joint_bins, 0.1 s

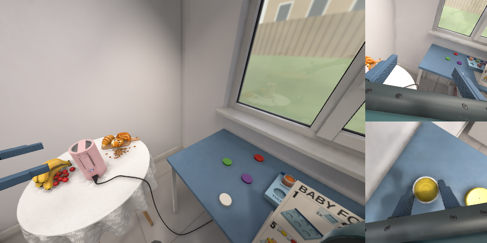R joints 20 89 -100 44 -45 23 53, 60 -858 807, -13 -45 -88, -96 29 -1, 48. L joints 39 107 -57 118 14 37 -110, 417 322 1135, 62 -76 -19, -78 -63 -1, 110. Torso joints 435. Base. Camera 118 -16 1387, 84 -16 -51, -18 -98 0

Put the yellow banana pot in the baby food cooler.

128 128 128 129 127 128 129 18 128 128 128 128 128 128 128 255 128 128 128 128
